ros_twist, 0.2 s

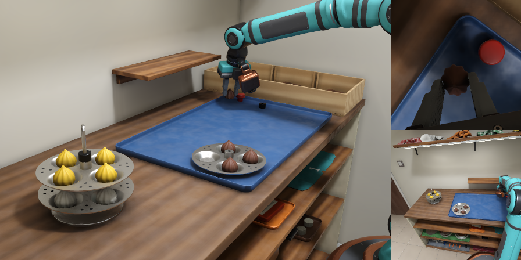R 789 -12 51, 21 -12 -97, -51 -86 0, 33. Camera -189 1239 492, 63 -69 -35, -73 -69 3

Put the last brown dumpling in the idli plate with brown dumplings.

twist: {linear: {x: -0.098, y: 0.153, z: 0.112}, angular: {x: 0.00, y: 0.00, z: -0.40}}
gripper: {position: 0.033}
